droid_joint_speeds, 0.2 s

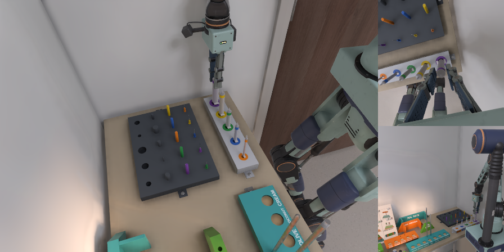R joints 36 31 16 117 -14 34 -22, 427 -167 111, 1 0 -100, 18 -98 0, 28. Torso joints 393. Base. Camera 538 466 608, -1 -67 -75, -99 9 -6

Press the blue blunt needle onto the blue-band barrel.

[0.10, -0.31, 0.11, -0.08, 0.16, 0.39, -0.13, 0.80, 0.000, 0.000, 0.000, 0.00]
